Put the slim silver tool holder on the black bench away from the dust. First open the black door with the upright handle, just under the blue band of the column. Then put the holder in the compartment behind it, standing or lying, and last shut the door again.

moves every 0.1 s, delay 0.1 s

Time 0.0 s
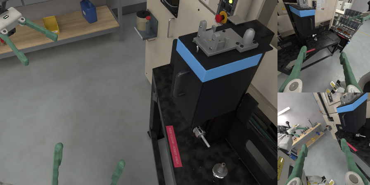C549 R476624313505528596594531486124e442658199 L424630412578547458451503413124e331630499

hold
R502505501 L502504501e506505501
R504514502499500501500e500506496 L504513502499500501500e517516504
R505523502499500502500e500513493 L505523502499500502500e526526507
R504527501500500502500e498518490 L505529502499500502500e526530508
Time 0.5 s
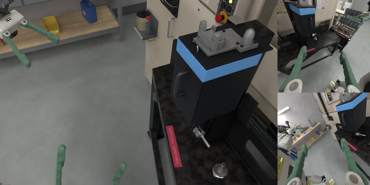C549 R478630314505530595594532485124e442661198 L425636413577548457451501413124e337637501

R501528500e494520488 L510542503498500504500e522536508
R498524499e493520490 L513550505498500506500e519539507
R496518499e496518493 L512545505498500506500e515535506
R497516499501499499500e498518495 L511542505498500506500e512532505
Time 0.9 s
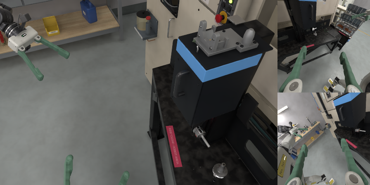C549 R478641314505529596593533485124e440669194 L430655415573552456451495413124e345653504

R498517499e500520497 L510542504498500506500e511532505
R498514499501500499500e500519498 L509537503498500505500e511531505
R497510499e498513497 L506527502499500503500e510526504
R496502499501500498500e496504497 L502512501e506513503
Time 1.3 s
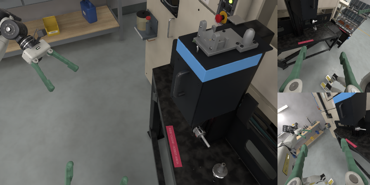C549 R477648314505529596594532486124e439676192 L434671416569556454452489413124e350665506

R497497499e496499497 L500503500500500501500
Re500500500 L499499500
hold
hold
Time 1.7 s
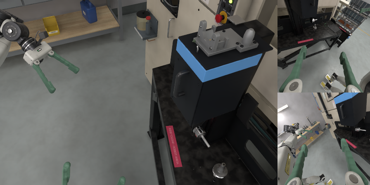C549 R476647313505528596594530486124e438676191 L434671416569556454452489413124e350666505

L512499497500498500496e511494498
L524495494501496500487e525482494
L537491490502494500500e536470489
L546488488502492500489e539462485
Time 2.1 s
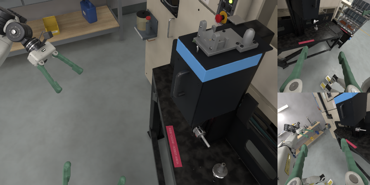C549 R476647314505528596594530486124e439676191 L443669414571557458456490411111e360659503

L551488488502491500500e537458480
L552486488502490500490e534454476
L552486488502490499500e532454471
L552487488502490499490e534461468
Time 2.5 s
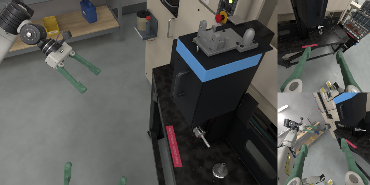C549 R476647313505528596594530486124e439676191 L465664408575559470469492405094e375640492

L552486487502490499500e532462465
L553487488502490500491e533468462
L553486488502491499500e535476460
L552486487502491499490
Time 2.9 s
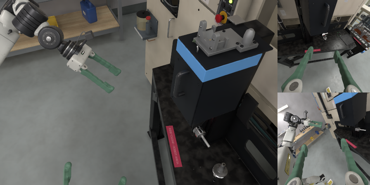C549 R476647313505528596594530486124e439676191 L488658403578560482482495402078e390627476

L552485487502490499500
L552488488502490500490
L552487487503491499500
L549487487503491499495
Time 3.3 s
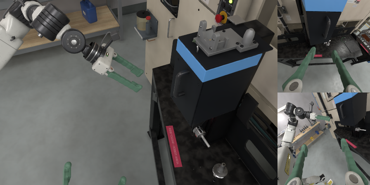C549 R476647313505528596594530486124e439676192 L510652397579561495495498400060e404620455

L540489490502492499500
L528492493501494499500
L515496497
hold
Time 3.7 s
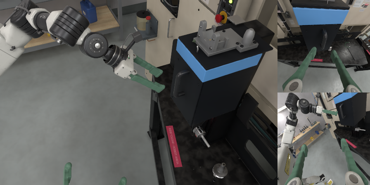C549 R476647313505528596594530486124e439677192 L523648394579561503503500400056e410618439

L500500501
L500500500500500499500
L502501499500500499495
L510505500
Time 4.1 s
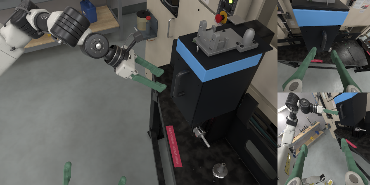C549 R476647313505528596594530486124e439677192 L523649394580560503503500400056e410618440

L519510502500500500487
L527514503
L531516502500500500494
L528514502
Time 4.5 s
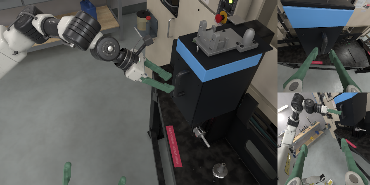C549 R476647314505528596594530486124e439677192 L534654395580561503503500400038e415622434

L521511501
L511505501
L503502501
hold
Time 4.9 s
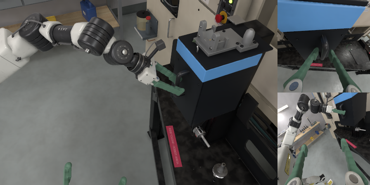C549 R476647313505528596594530486124e439677192 L540657395580560503503500400038e418625431

L500500500500501499462
hold
L500500500500500500500
L500500500
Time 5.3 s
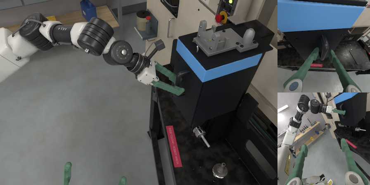C549 R476647313505528596594530486124e439677192 L540657395580560502503500400027e418625432

hold
hold
hold
hold
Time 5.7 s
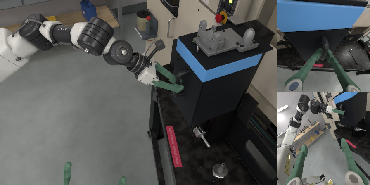C549 R476647313505528596594530486124e439677192 L540657395580560502503500400015e418625432

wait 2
L497500499500502500500
L494500499500505500500
L490500500500508500500
L486500500500511501500
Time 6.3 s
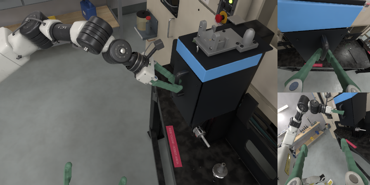C549 R476647313505528596594531486124e439677192 L538657395580560497496500400015e416625437

L482500502499513501500
L480500504500515500500
L480500506500516500500
L481500508500516501500e484504531
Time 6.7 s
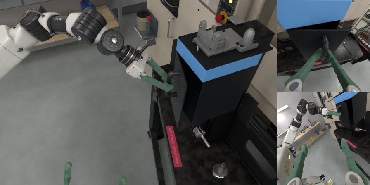C549 R476647313505528596594530486124e439677192 L530657396577560479473500404015e411628453

L482500510500516500500
L482500512500516500500
L484500514500516500500
L486500515501515501500
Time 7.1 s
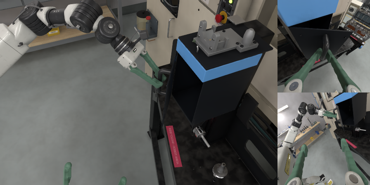C549 R476647313505528596594530486124e439677192 L523657401569560459450499414015e405631464

L487501517501515500500
L489501518501515500500
L490501520500516500500
L492501520500516500500
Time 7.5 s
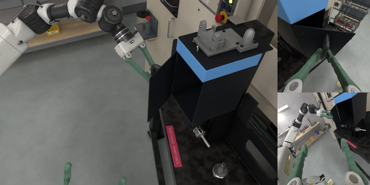C549 R476647313505528596594530486124e439677192 L517657407556560443429499429015e403632468

L495501520501515500500
L497501520501514500500
L499501518501512500500
L501501516501510499500
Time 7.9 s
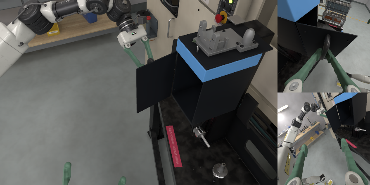C549 R476647313505528596594530486124e439677192 L514657415541560431415499448015e406629461

L502501512501507499500
L503501510501504499500
hold
L504501504501499500500
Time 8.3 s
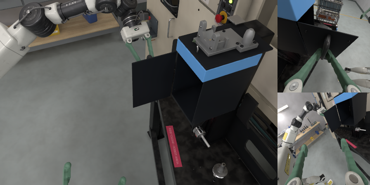C549 R476647313505528596594530486124e439677192 L514657418535560428410499456015e409628456

hold
hold
R509508504499502500500
R517517508499504499500
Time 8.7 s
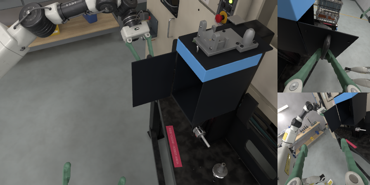C549 R477648314506528596594530485124e438676191 L514657418535560428410499456015e410628455

R525527512499506499500
R532533514498508498496e504505503
R535537516498509498500
R536538517498510498494
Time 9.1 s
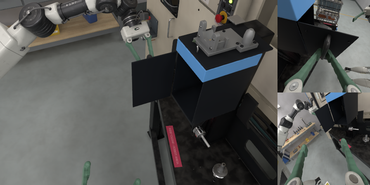C549 R489661319517530594593527474122e441678193 L514657418535560428410499456015e410628455

R537538517498510498500
R537538516498510497500
R536538516498511497500
R536539516498511498497
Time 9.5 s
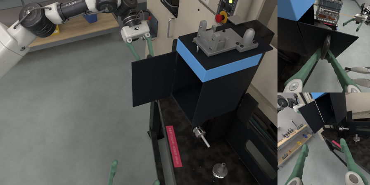C549 R504677326531532590589523461118e448688199 L514657418535560428410499456015e410628455

R536539516498510498500
R537539516497510498500
R537539516497511497500
R536538516498511497496
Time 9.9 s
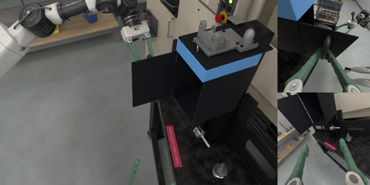C549 R520694333545533583583519448115e455699208 L514657418535560428410499456015e409628455

R536539516498511498500
R536538515498510498500
R536538515498510497500
R536539516498511497497
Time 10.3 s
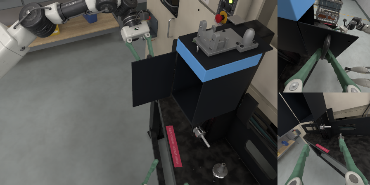C549 R535710339557534575575514436111e459712219 L514657418535560428410499456015e410628455

R536539516498511497500
R536538516498510498500
R536539515498510498500
R536538515498511497496
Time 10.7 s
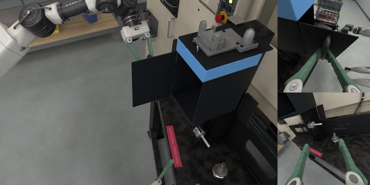C549 R550726346568534565566510426108e461723232 L514657418535560428410499456015e410628455

R536539515498511497500
R536538516498511497500
R536538516498511497500
R536538516499510497497
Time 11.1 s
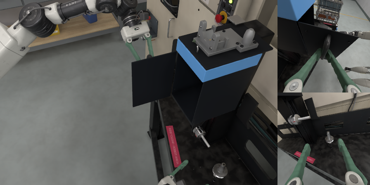C549 R565743352578534553554505416104e462732247 L514657418535560428410499456015e410628455

R535537515499510497500
R533535514498510497500
R527528511498508498500
R520521508499506498500
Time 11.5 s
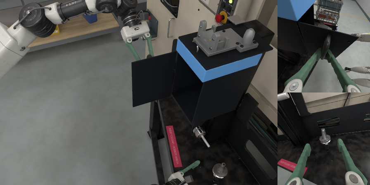C549 R578757358585532542544501410101e464735264 L514657418535560428410499456015e410628455

R511511504
L504501501
R502500500500501500500
hold
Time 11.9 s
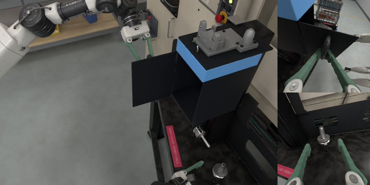C549 R581760359587531539541501409101e464735268 L514657418535560428410499456015e409628455

R502501501500500500496
R508504503
R515507507500500500491
R522509510
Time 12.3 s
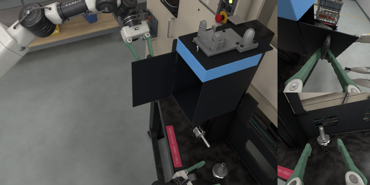C549 R584761360587531539541501409092e465734272 L514657418535560428410499456015e409628455

R526512512500500500495 L504501502
R528512512
R527511512500500501497
R522509510
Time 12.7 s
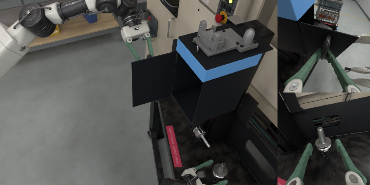C549 R595766365587531539541501409084e470727287 L514657418535560428410499456015e409628455

R516507507
R508505503
R503502501
hold
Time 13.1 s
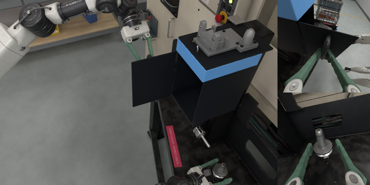C549 R599768367586531539541501409084e471723295 L514657418535560428410499456015e409628455

R501500501500501500460
R501500501500501500460
R501501501500500500460
R501501500500500500460
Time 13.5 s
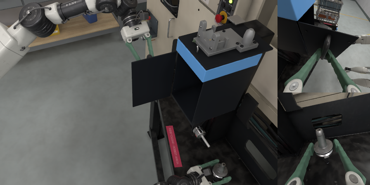C549 R599767367587531539540501409060e471723296 L514657418535560428410499456015e409628455

R501501499500500500460
R501501499500500500490
R501501499500500500490
R501501500499500500490
hold
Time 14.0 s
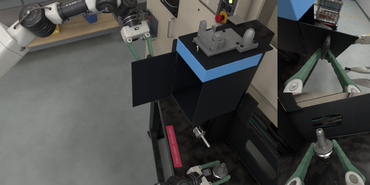C549 R599767367587531539541501409059e471723296 L514657418535560428410499456015e409628455

hold
hold
R501501499500500500500
hold
hold
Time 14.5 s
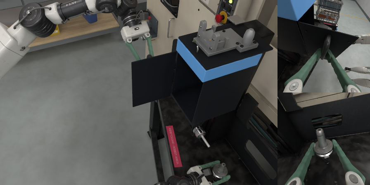C549 R599767367587531539541501409059e471723296 L514657418535560428410499456015e409628455

hold
R497491498
R491480495
R486469494
R481464493501498499500
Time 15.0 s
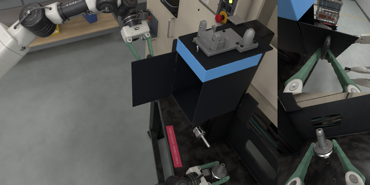C549 R596763365587532538540500408059e470727285 L514657418535560428410499456015e409628455

R477465491e495511461
R472465489501497499500
R467466487501497499500
R464464485501497499500
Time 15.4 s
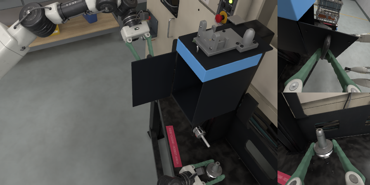C549 R585751361586532540543500410059e467731267 L514657418535560428410499456015e409628455

R462463485501496500500
R462461485501496500500
R462461485501496499500
R463462488501497499500
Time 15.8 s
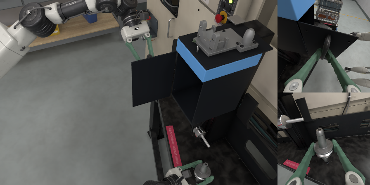C549 R568737354583532545547500412059e463731250 L514657418535560428410499456015e409628455

R466461491501497499500e495497480
R469460497501496500500
R472460502500496500500
R476458507501497499500
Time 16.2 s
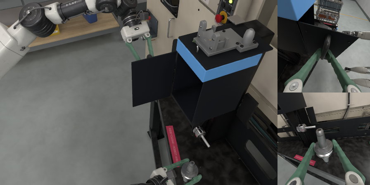C549 R553722350581532549551501414059e463729244 L514657418535560428410499456015e409628455

R479458512501497499500
R482457518501497500500
R485457522500497500500
R489456527500497500500
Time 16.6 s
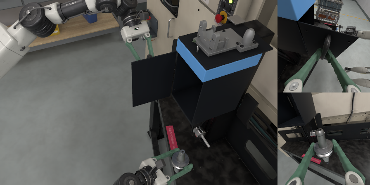C549 R543706356579531552555501416059e469724253 L514657418535560428410499456015e409628455

R492455532501497500500
R494454536501497500500
R495455538500497500500e520470551
R496457538500497500500e515468549
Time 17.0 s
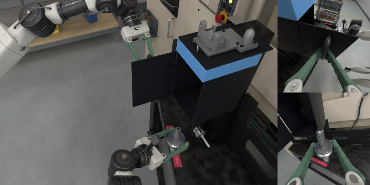C549 R540688370577531556559500419059e479713273 L514657418535560428410499456015e409628455

R496457538500497500500e513465545
R496458537500497500500
R495460535500497500500
R496466529500497500500
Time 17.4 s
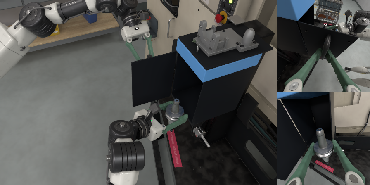C549 R538671386574532559562500422059e483698290 L514657418535560428410499456015e409628455

R497474521
R499485511
hold
hold
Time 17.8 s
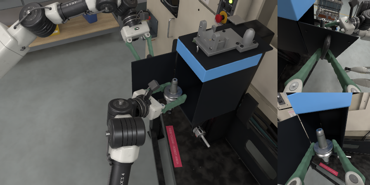C549 R537662394573532561564500423059e483691296 L514657418535560428410499456015e409628455

hold
R509499505500501500500
R519500511500503500500
R527502516500505500500
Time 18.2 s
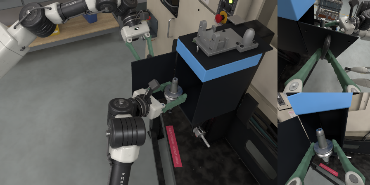C549 R540662396574532560563500422059e484690297 L514657418535560428410499456015e409628455

R532502519501506500500
R534501520501506500500
R533501518500505500500
R526501514500504499500
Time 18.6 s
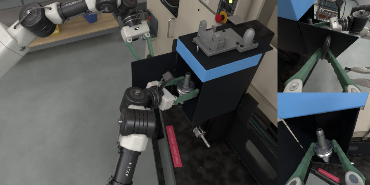C549 R553664404578532553556501417059e484684300 L514657418535560428410499456015e409628455

R518502510501503499500
R511504507
R507504504
R503505502500500500500
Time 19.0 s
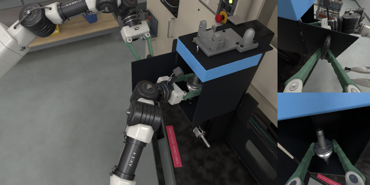C549 R561666408581531551553501415059e484681301 L514657418535560428410499456015e409628455

R502505500
hold
hold
R500499500
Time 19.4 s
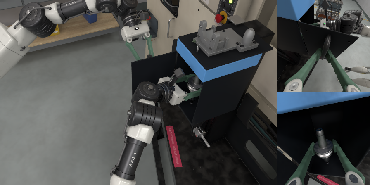C549 R561667408581531550553501415059e484682301 L514657418535560428410499456015e409628455

hold
hold
hold
R501501500500500500521
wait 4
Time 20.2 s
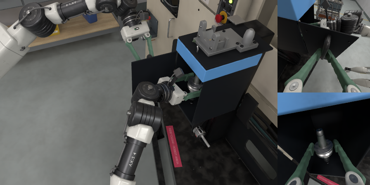C549 R561666408581530551553501415080e484682301 L514657418535560428410499456015e409628455

hold
R498502498
R489503493500500501500
R479503486
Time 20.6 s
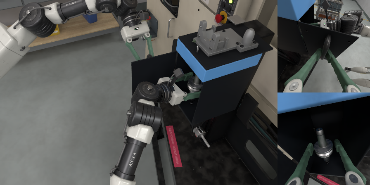C549 R560667407581531550553500415080e484683300 L514657418535560428410499456015e409628455

R467502479500498501500
R461502474499495500500
R461502470499491500500
R469502465498489502500
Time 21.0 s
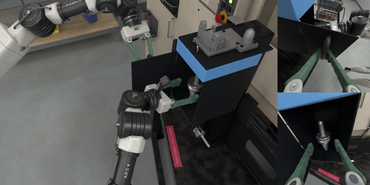C549 R544668398578531555558500418080e483694294 L514657418535560428410499456015e409628455

R484505457496489505500e506494471
R496509451493491507500e513473449
R502510446492491508500e511466438
R503510446492491509500e505468436
